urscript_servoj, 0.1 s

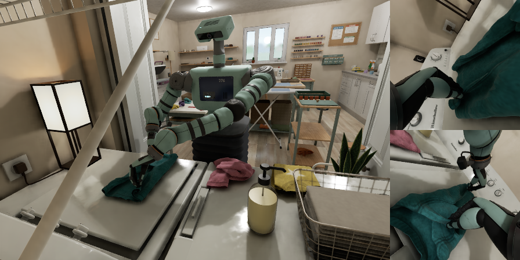R joints 14 34 -16 126 61 -103 52, 413 -205 51, 0 -1 -100, 95 31 0, 0, tips 13 35 106, 18 44 106, 2 38 105. L joints 77 1 -72 40 61 -34 11, 612 -146 50, 38 1 -92, -49 85 -19, 0, tips 14 -34 106, 19 -44 106, 4 -39 105. Torso joints 343. Base. Camera 1065 296 470, -86 -38 -35, -38 92 -6
servoj([0.2461, 0.6003, -0.2868, 2.1958, 1.0633, -1.7991, 0.9087]) # right
rq_move(255) # right
set_thumb([0.013, 0.035, 0.106]) # right
set_index([0.018, 0.044, 0.106]) # right
set_middle([0.002, 0.038, 0.105]) # right
servoj([1.3429, 0.0179, -1.2648, 0.6932, 1.0681, -0.5906, 0.1923]) # left
rq_move(255) # left
set_thumb([0.014, -0.034, 0.106]) # left
set_index([0.019, -0.044, 0.106]) # left
set_middle([0.004, -0.039, 0.105]) # left
set_torso([0.343])
set_base([0.000, 0.000, 0.0000])

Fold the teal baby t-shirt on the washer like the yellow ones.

set_thumb([0.014, 0.052, 0.099]) # right
set_index([0.016, 0.034, 0.101]) # right
set_middle([0.004, 0.038, 0.103]) # right
servoj([1.3453, 0.0092, -1.2647, 0.6787, 1.0685, -0.5832, 0.1849]) # left
set_thumb([0.015, -0.053, 0.098]) # left
set_index([0.017, -0.035, 0.102]) # left
set_middle([0.004, -0.039, 0.103]) # left
set_base([0.000, 0.000, 0.0003])
